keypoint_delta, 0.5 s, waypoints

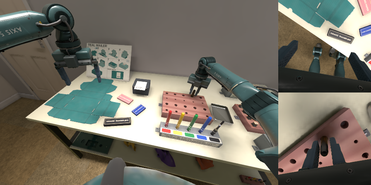R 357 435 519, 0 100 0, 80 0 -61, 23. L -226 232 357, 0 100 0, 98 0 19, 110. Base. Camera 512, 0 64 77, 100 0 0

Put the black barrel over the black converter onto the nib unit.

R500493500519499486481499514 B500500500
